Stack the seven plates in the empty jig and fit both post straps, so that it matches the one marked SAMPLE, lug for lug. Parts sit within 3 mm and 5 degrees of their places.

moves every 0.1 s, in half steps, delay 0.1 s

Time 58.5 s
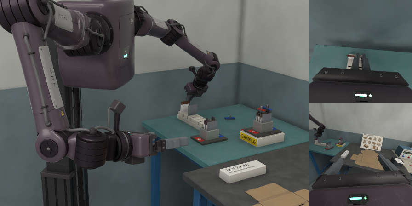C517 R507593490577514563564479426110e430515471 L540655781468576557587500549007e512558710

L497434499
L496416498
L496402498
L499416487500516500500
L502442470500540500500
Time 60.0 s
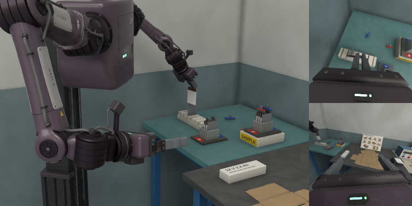C517 R507593490577514563564479426110e430515471 L546631746556576533551500414007e453524721

L510516434500590500500
L509516432499590498500
L510516434499590498500
L511518431500590500500
L511518431500590500500e560514512
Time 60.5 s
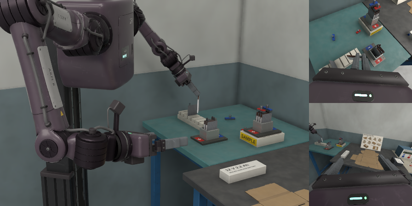C517 R507593490577514563564479426110e430515471 L549636728562576481469501405007e462523722

L511518431498590501500e564524511
L510516434498586501500
L511518436500570500500
L513522442500552500500
L512520456500528500500
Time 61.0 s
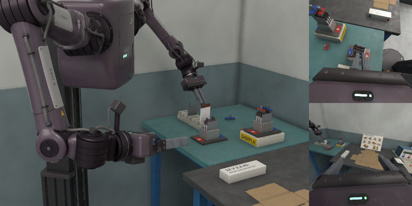C517 R507593490577514563564479426110e430515471 L553641710534576444415500448007e479530724

L509514473
L504506488
hold
hold
hold
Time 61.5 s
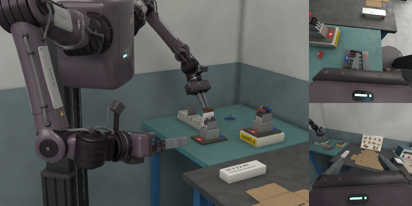C517 R507593490577514563564479426110e430515471 L554643706532576443413500451007e481532724

hold
hold
L497502499
L497508499
L497512499
L497510499
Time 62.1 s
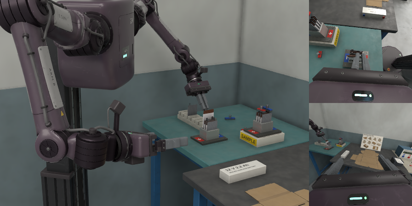C517 R507593490577514563564479426110e430515471 L554645706532576443413500451007e482532724

L497506499
hold
hold
hold
L497510499
L497522499
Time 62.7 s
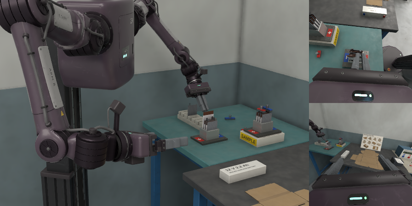C517 R507593490577514563564479426110e430515471 L554647706532576443413500451007e483534724

L498534501
L498538501
L497530499
L497518499502500499514
hold
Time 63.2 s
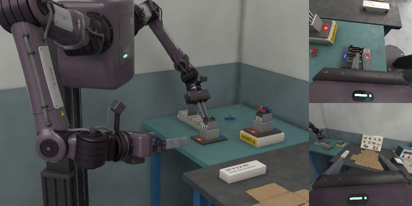C517 R507593490577514563564479426110e430515471 L554656706532576443413500451007e487539723

L497500499
hold
hold
hold
hold
